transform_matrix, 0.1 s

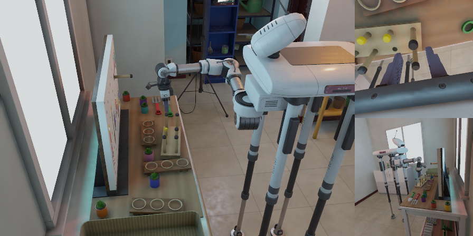R 592 -316 182, -8 0 -100, 2 -100 0, 43. Base. Camera 679 1201 1116, -8 -83 -55, -100 9 0
matrix: 0.997 0.020 -0.078 0.592 0.021 -1.000 0.001 -0.316 -0.078 -0.003 -0.997 0.182; gripper: 0.043
base: 0.000 0.000 0.000

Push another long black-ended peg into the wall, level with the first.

matrix: 0.997 0.020 -0.077 0.592 0.021 -1.000 0.001 -0.316 -0.076 -0.002 -0.997 0.171
base: 0.000 0.000 0.001
